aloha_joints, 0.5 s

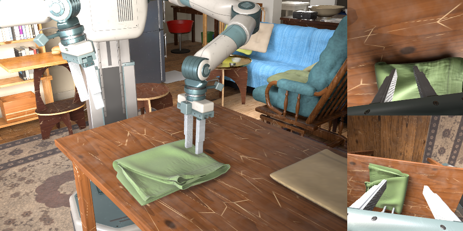R joints 82 43 -80 102 -92 87 -44, 622 -201 234, 4 15 -99, -97 -22 -7, 99. L joints 75 25 -101 85 -102 70 -14, 635 104 29, 1 -5 -100, 98 22 0, 44. Torso joints 763. Base. Camera 1606 -338 567, -87 33 -37, 37 93 -3
[1.315, 0.431, -1.755, 1.489, -1.780, 1.217, -0.239, 0.35, 1.430, 0.750, -1.399, 1.783, -1.612, 1.513, -0.776, 0.77, 0.763, 0.000, 0.000, 0.000]

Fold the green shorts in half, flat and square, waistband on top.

[1.315, 0.431, -1.755, 1.487, -1.780, 1.216, -0.241, 0.35, 1.430, 0.752, -1.400, 1.786, -1.613, 1.515, -0.774, 0.78, 0.763, 0.000, 0.000, 0.000]
